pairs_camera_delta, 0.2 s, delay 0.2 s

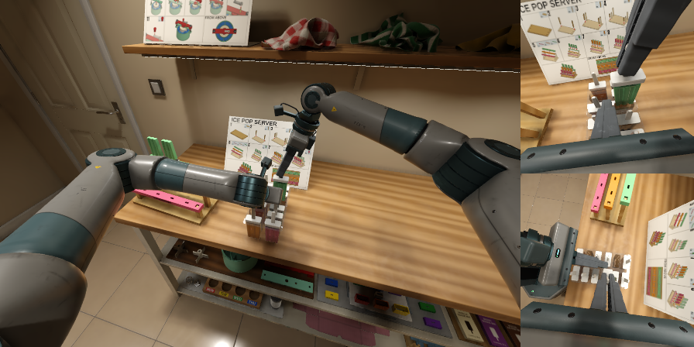R 69 -6 665, -30 71 64, 26 -58 77, 5. L 26 77 723, 19 14 97, 96 16 -21, 0. Base. Head 14 37. Camera 1489, 0 -80 -61

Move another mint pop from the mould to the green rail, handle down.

R: position x=-3 y=-44 z=-30 rotation rx=+7.0 ry=-7.7 rz=+15.8 grip=-5 | L: position x=-18 y=-20 z=-80 rotation rx=-2.0 ry=+1.7 rz=-2.8 | base forward=+0 left=+0 turn_left=+0.0 | head pan=+0.0 tilt=+0.1
